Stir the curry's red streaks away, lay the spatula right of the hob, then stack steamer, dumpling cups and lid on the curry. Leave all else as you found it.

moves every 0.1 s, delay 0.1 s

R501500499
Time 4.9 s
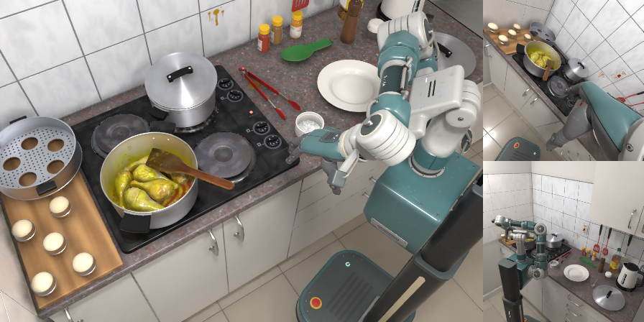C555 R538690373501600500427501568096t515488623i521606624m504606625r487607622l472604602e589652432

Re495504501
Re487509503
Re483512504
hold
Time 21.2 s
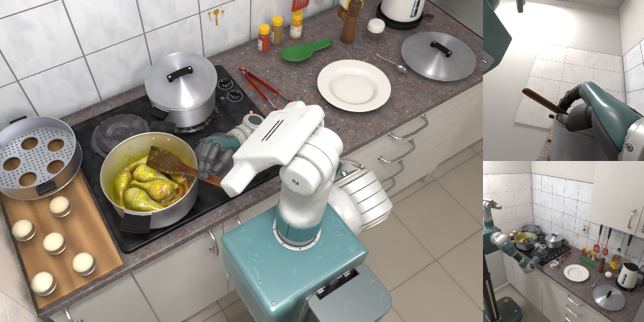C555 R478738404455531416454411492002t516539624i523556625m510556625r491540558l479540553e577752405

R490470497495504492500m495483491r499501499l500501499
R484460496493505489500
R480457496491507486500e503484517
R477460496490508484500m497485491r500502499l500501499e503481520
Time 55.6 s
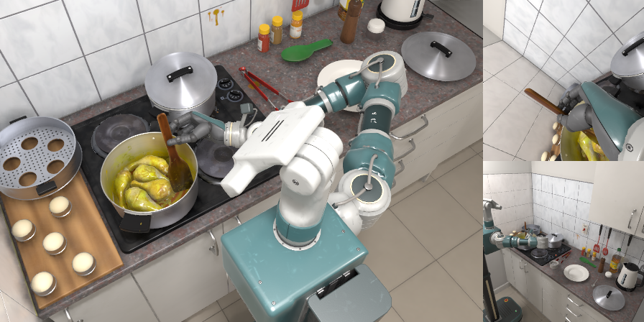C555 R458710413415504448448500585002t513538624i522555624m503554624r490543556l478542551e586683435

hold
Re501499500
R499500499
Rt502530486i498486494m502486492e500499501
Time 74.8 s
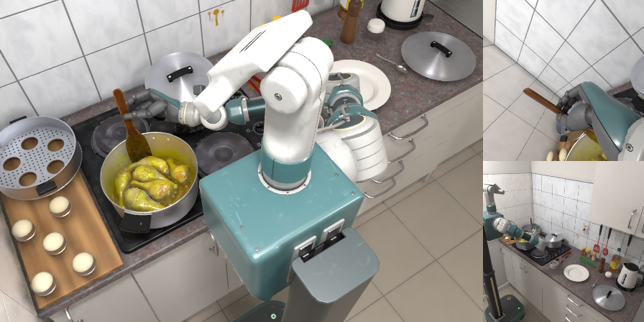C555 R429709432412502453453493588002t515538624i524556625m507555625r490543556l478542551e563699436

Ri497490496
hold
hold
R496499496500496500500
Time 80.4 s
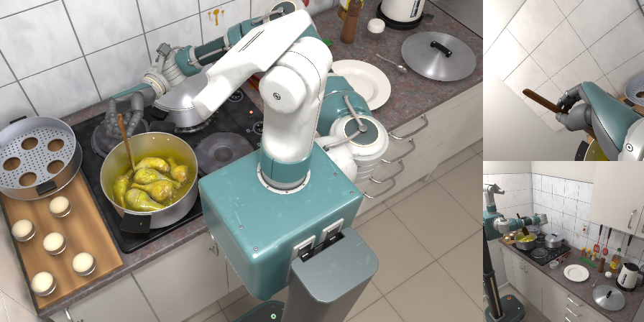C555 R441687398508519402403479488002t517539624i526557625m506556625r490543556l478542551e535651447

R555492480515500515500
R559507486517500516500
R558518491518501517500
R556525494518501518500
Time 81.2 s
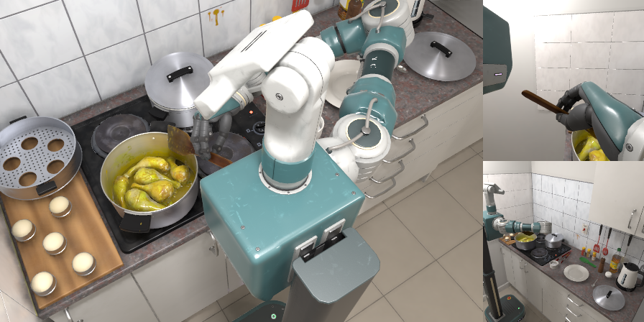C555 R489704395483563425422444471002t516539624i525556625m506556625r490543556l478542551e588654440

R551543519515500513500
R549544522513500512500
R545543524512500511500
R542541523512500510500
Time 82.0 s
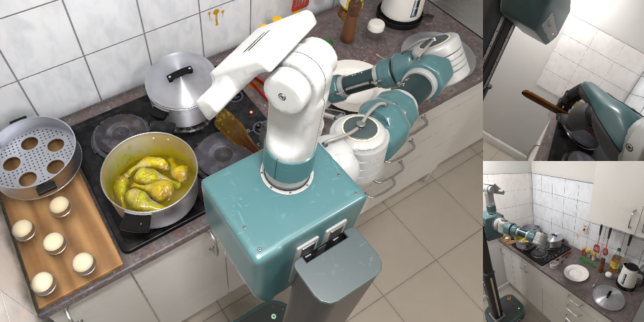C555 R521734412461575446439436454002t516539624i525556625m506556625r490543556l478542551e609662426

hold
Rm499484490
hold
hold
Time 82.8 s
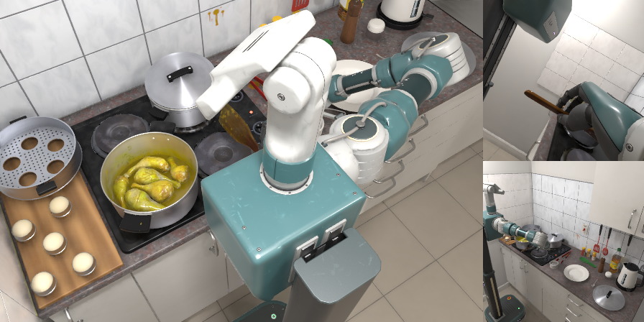C555 R520734412462575447439436453002t513538624i525556625m501554624r490543556l478542551e608662427

hold
hold
Ri496487495m504484491
B500497500
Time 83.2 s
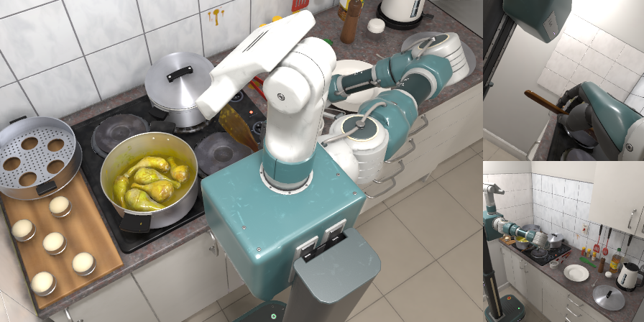C555 R520734412462575447439436453002t513538624i525556625m503555625r490543556l478542551e609662427

B500492500
Rm498485492 B500485500
R501500499500500501500t501530486 B500479500
B500474500
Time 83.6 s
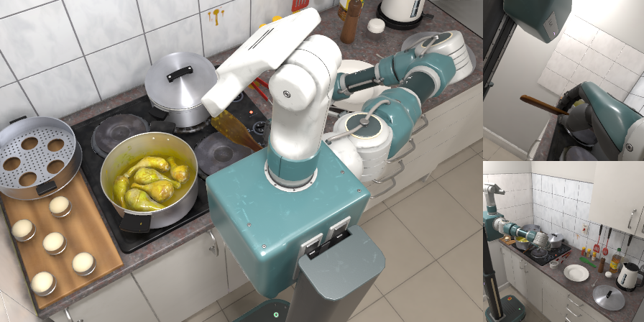C555 R525734415462575447439436453002t511538624i524554624m506555625r490543556l478542551e613663429

B500469500
B500465500
Rt503530486m499484490 B499461500
B499459500
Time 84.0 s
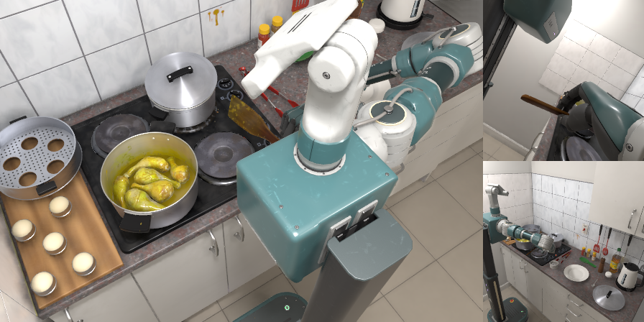C555 R538734423461575446439436453002t511538624i524554624m507555625r490543556l478542551e626663437

B500456499
B500454499
Rt504530486m496484491 B500453500
R500499499 B500453500
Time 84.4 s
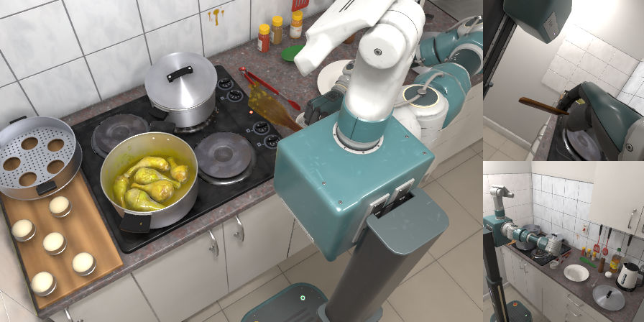C555 R555734433461575446439436454002t512538624i524554624m509556625r490543556l478542551e643663447

Rt505530486 B500454500
B499455500
B499457500
Rt506530486 B500460500
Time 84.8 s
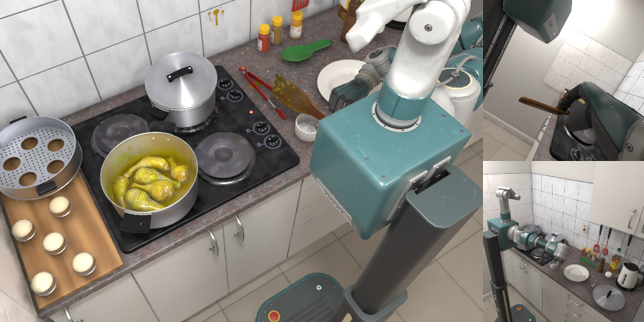C555 R572734443461575446439436454002t512538624i524554624m510556625r490543556l478542551e661662457

B500463500
B500467500
B500472500
Rt507530486m495483491 B500477500
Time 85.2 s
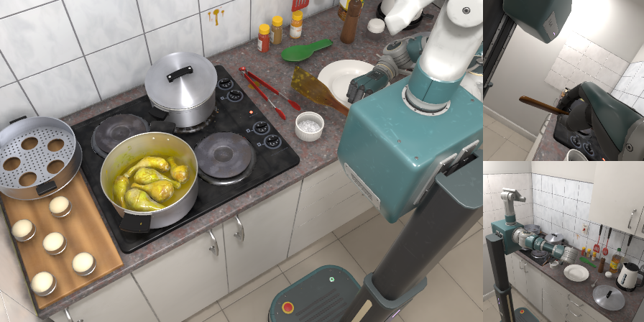C555 R585734451461575446439435454002t513538624i524554624m509555625r490543556l478542551e673663465

B500483500
B500489500
B500494500
hold
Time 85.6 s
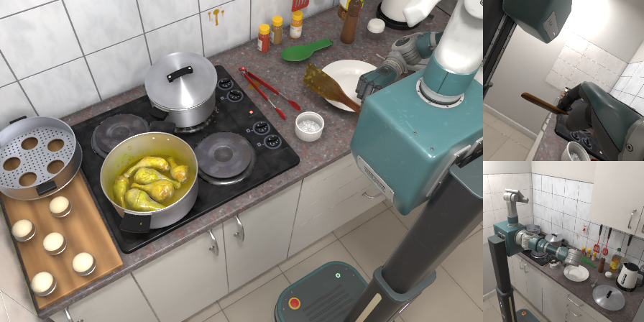C555 R590734453461575447439436454002t514537624i524554625m509555625r490543556l478542551e678663468

hold
hold
Rt506531485m495483490
hold
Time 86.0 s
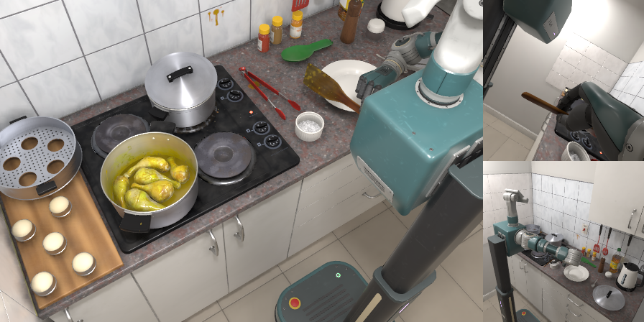C555 R589734453461575446439436453002t514538624i524554625m509555625r490543556l478542551e678663468

hold
hold
hold
R495508506
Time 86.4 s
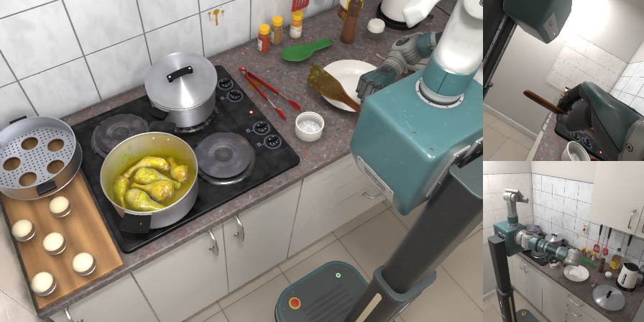C555 R590734453461575446439436454002t515538624i524555625m508554625r490543556l478542551e678663468

R490516515
R486523522t507531485
R484527526
R484530527501500500500
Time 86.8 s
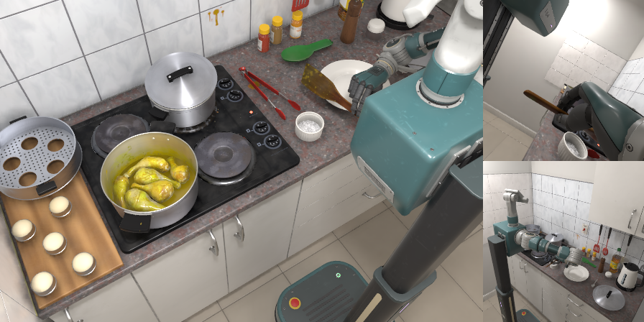C555 R584743463461575446439435454002t515538624i524556625m508554625r490543556l478542551e667668475

R484528526
R487523521
R490517514
R495509507501500500500
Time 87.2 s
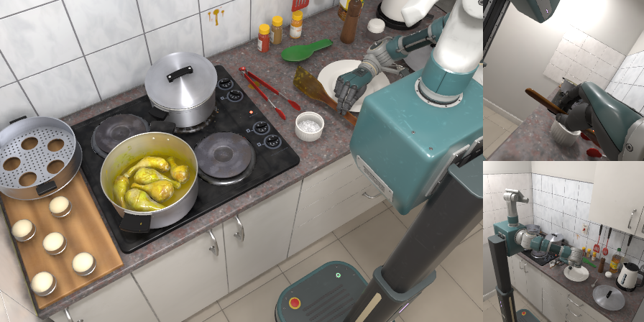C555 R578754472461575446440435453002t516538625i524556625m508554624r490543556l478542551e655675480

hold
hold
hold
R498508499502500500500
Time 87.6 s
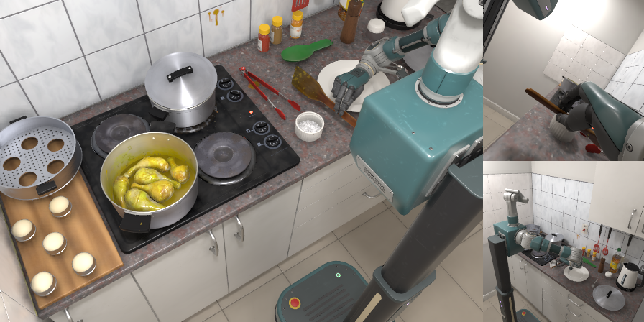C555 R578755473461575447440435453002t516538625i524556625m508554624r490543556l478542551e654676480

R497517500503501501500
R496521501
R496522501502501501500
R497519500502501501500
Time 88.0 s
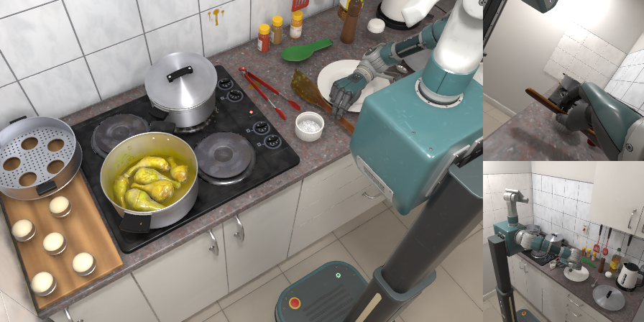C555 R577763474460576449440436452002t516538625i524556625m508554624r490543556l478542551e650681480

R498516499502501501500e489510501
R499512499e490507501
R499509499e493507500
Re498505499
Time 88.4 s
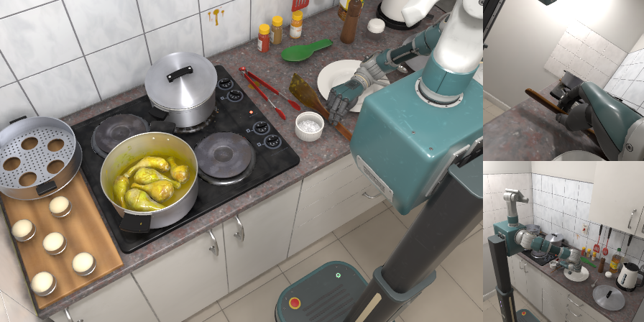C555 R576769474458576451440436451002t516538625i524556625m508554624r490543556l478542551e647685480

hold
hold
R500500499
hold
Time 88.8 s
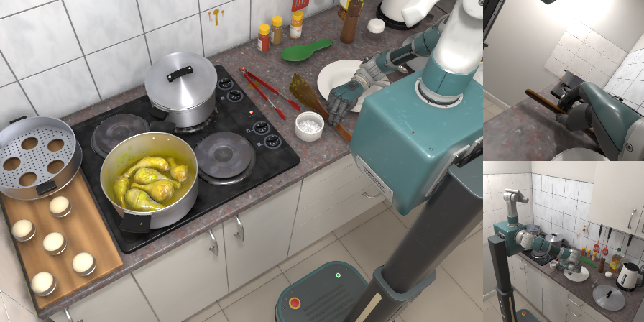C555 R576770474458576451440436451002t516538624i524556625m508554624r490543556l478542551e647685480

hold
R499499498t504524490i498490496m498488493
Rt501508498i499497499m499496498
R500499498499499500500t500499500i500501500m499500500
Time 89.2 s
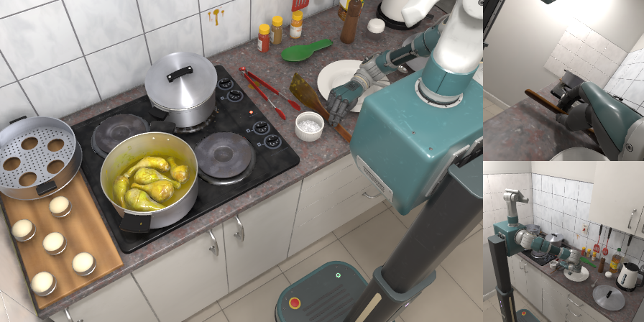C555 R576770474458576451440436451003t516537625i525556625m509554625r490543556l478542551e647685480

R500499498t500499500m499501500
R499500498500500500500t500499500i500502500m500502500
R500499499t500499500i500503500m500502500
R502496501t500495499i500506500m500506500r500499501l500499501
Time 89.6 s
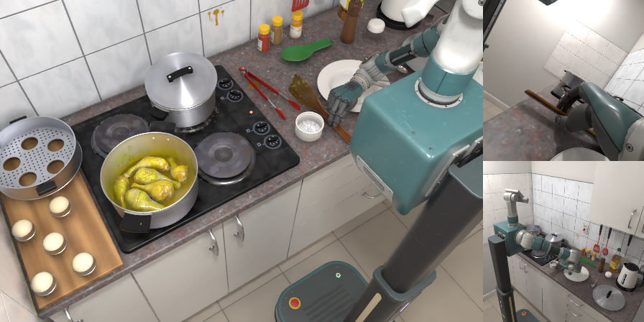C555 R576770474459576450441436452009t515534625i524558625m508557625r490543556l478542551e647686480

R504492503t500493499i500507500m499509500r500497503
R506491504t500494499i500504500m499507500r500498506l501498505
R507490505t500497499i499502500l501499503
R506481506t500501500r500500503l501499505
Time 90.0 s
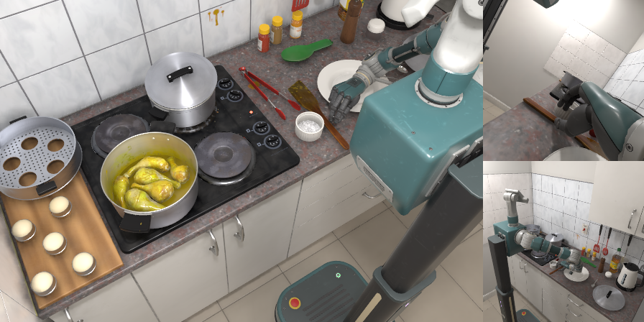C555 R579766476459576450441436452022t515527624i524564625m507565625r490540561l479540555e649683480

R505471507r500500502l500499504
R504462507500502499500r500500502l500499504
R498456505501504498500r500500502l500500502
R484458498502510496500r500500502
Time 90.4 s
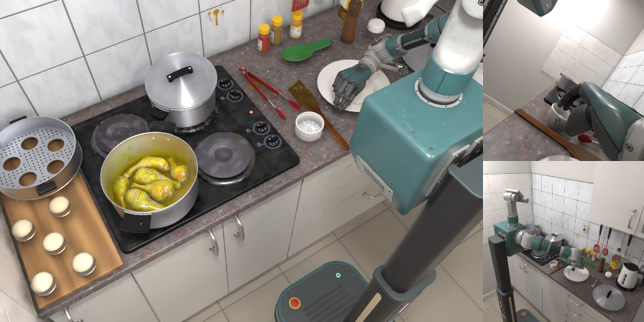C555 R580751480458577452438437453021t515529624i523565625m507565625r490540564l478539559e657673480

R469463492503517495500r500500502e521474494
R460467488503520493500
R457469487503521493500
R456471486504522493500
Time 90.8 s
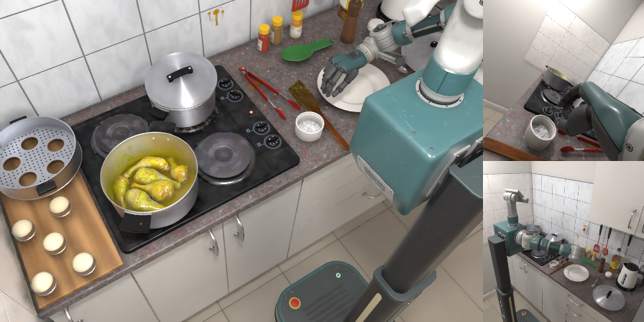C555 R564736477455583468422446469021t515529624i523565625m507565625r490540566l478539559e665663477

R456472486504522492500
R456472486504522492500
R455472486504522493500
R455471486504522493500
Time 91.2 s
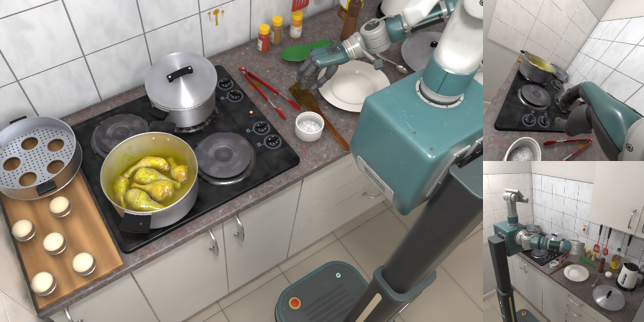C555 R545724472458590487410457495021t515529624i523565625m507565625r490540566l478539559e659653481

R456472487504521493500
R458473488504521493500
R461475488504520493500
R469479490504516494500
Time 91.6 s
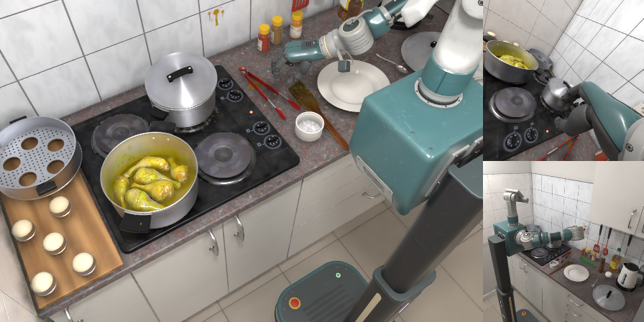C555 R527713468466594504408466521021t515529624i523565625m507565625r490540566l478539559e634635486

R478486493503511496500
R489492496502506498500
hold
hold
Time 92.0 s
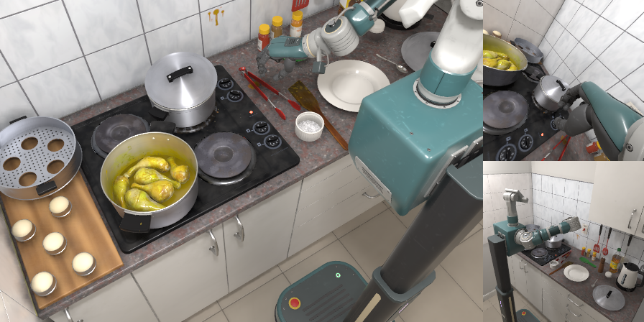C555 R521709467471595510410469530021t515529624i523565625m507565625r490540566l478539559e624629485

R500500499500500500500
hold
hold
B500504500
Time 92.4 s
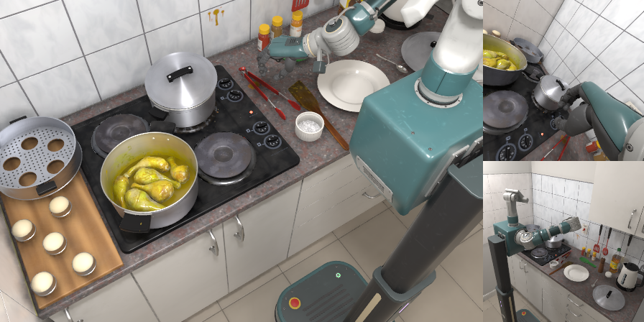C555 R521709467471595510410469530021t515529624i523565625m507565625r490540566l478539559e624629485

B499511500
B498519500
B497526500
B497533500
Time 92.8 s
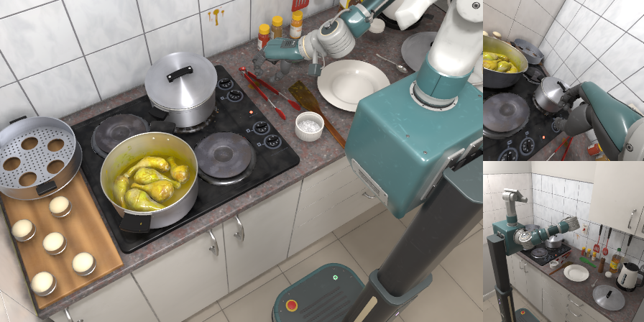C555 R516709463471595510410469530021t515529624i523565625m507565625r490540566l478539559e617629481

B497540500
B496546500
B495551500
B495555500
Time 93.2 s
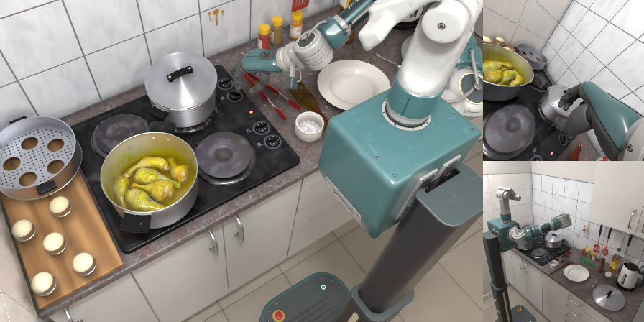C555 R500709451471595510410469530021t515529624i523565625m507565625r490540566l478539559e602629469

B495559500
B494562500
B494565500
B494566500
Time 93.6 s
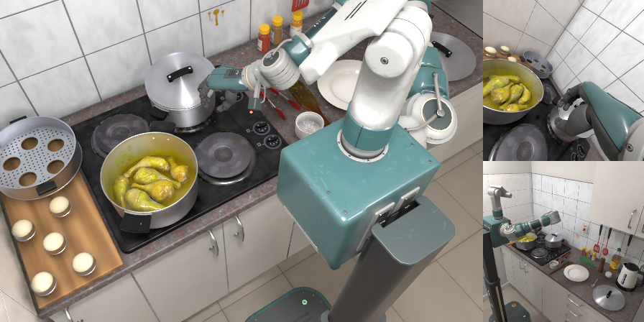C555 R478709435471595510410469530021t515529624i523565625m507565625r490540566l478539559e580629453

B494567500
B493566500
B493565500
B494563500
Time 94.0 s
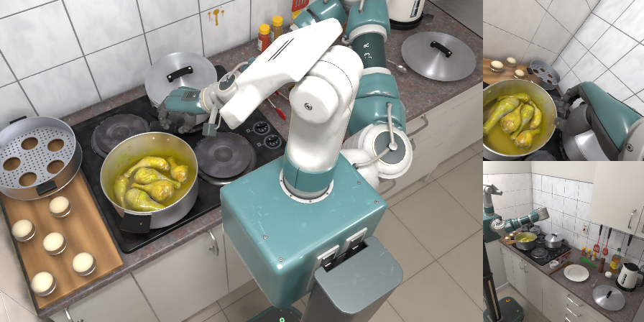C555 R454709417471595510410469530021t515529624i523565625m507565625r490540566l478539559e557629436

B495560500
B495556500
B495552500
B495547500
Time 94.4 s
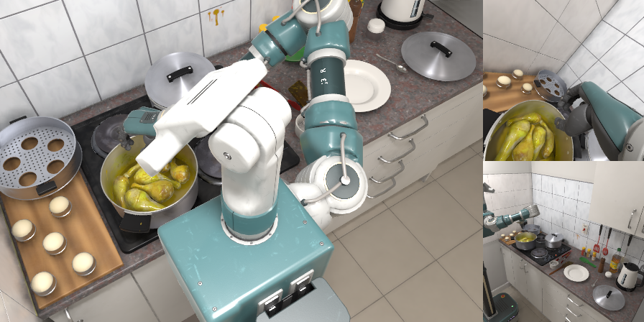C555 R434709403471595510410469530021t515529624i523565625m507565625r490540566l478539559e537629421

B496542500
B497535500
B498528500
B498521500
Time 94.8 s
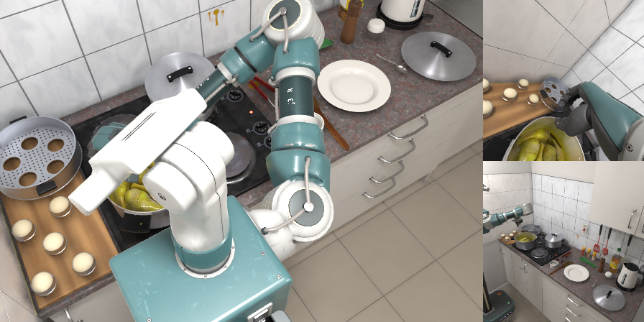C555 R421709393471595510410469530021t515529624i523565625m507565625r490540566l478539559e524629412

B499513500
B499506500
hold
hold
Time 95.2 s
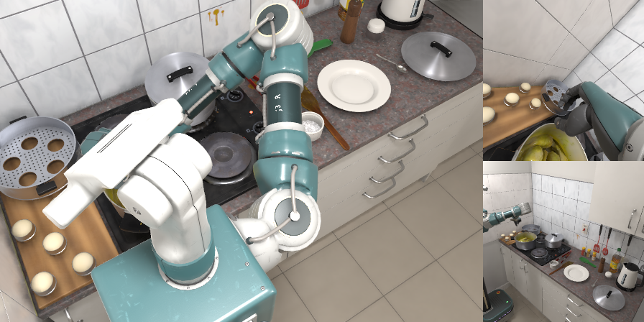C555 R418709391471595510410469530021t515529624i523565625m507565625r490540566l478539559e521629409

hold
hold
hold
Rt500499500i500501500
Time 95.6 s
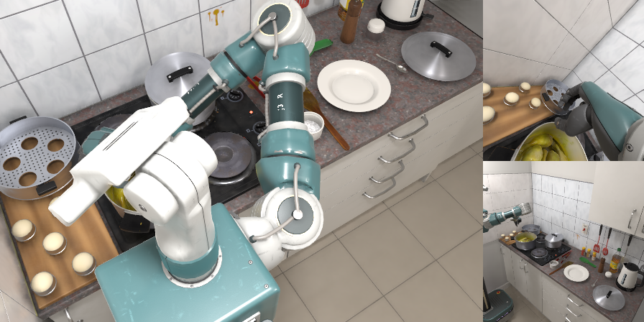C555 R419709391471595510410469530021t515529624i523565625m507565625r490540566l478539559e521629409

Rt499493502i500509503m499504502r500500503
Rt499479502i500520503m499517503r499499520l502496509
Rt500468500i498532500m498530502r498520547l500505534
Rt501468497i498530496m498533499r496554550l496535547
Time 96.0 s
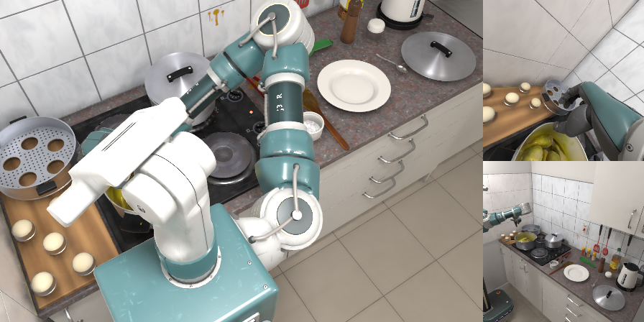C555 R419709391471595510410469530061t514509626i523587628m506583628r489541592l480535574e521629409

Ri498519496r499558532l490564531
Rt500490498m499512498r500540508l493553509
Rr500520498l499528495
Rr500510498l501511495
